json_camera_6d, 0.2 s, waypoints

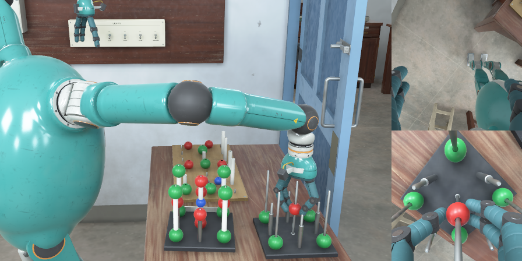R 252 195 1166, 0 94 33, -75 -22 62, 23, tips 0 -21 145, 12 20 146, -12 20 147. L -398 -332 1705, 0 94 34, 61 27 -74, 126, tips 0 75 145, 12 -74 147, -12 -74 147. Base. Camera 657, 1 -94 -34
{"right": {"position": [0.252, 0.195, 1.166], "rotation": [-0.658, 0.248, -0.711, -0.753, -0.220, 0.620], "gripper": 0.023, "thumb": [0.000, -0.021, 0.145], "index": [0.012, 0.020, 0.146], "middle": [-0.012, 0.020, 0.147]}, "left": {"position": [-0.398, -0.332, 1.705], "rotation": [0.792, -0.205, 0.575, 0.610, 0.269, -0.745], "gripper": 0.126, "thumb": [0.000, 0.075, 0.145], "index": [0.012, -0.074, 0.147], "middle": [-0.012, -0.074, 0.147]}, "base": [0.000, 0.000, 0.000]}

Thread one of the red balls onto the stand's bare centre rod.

{"right": {"position": [0.252, 0.196, 1.167], "rotation": [-0.658, 0.249, -0.711, -0.753, -0.220, 0.620], "gripper": 0.009, "thumb": [0.000, -0.018, 0.145], "index": [0.012, 0.018, 0.146], "middle": [-0.012, 0.018, 0.146]}, "left": {"position": [-0.398, -0.332, 1.705], "rotation": [0.792, -0.205, 0.575, 0.611, 0.269, -0.745], "gripper": 0.126, "thumb": [0.000, 0.075, 0.145], "index": [0.012, -0.074, 0.147], "middle": [-0.012, -0.074, 0.147]}, "base": [0.000, 0.000, 0.000]}
